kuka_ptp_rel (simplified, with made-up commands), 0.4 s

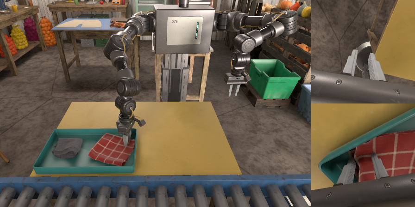R joints 87 24 -125 53 -56 15 -127, 654 -353 841, 6 -2 -100, 95 -29 6, 36. L joints 103 34 -115 122 -70 0 -4, 443 235 962, 0 0 -100, 0 -100 0, 25. Torso joints 782. Base. Camera 1445 -283 1572, -83 7 -55, 8 100 1

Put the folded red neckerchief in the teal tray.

R: PTP_REL {A1 -0.17, A2 0.46, A3 -0.97, A4 -1.95, A5 0.45, A6 1.84, A7 -2.15}
L: PTP_REL {A1 -0.04, A2 0.03, A3 -0.02, A4 -0.12, A5 0.03, A6 0.02, A7 -0.14}
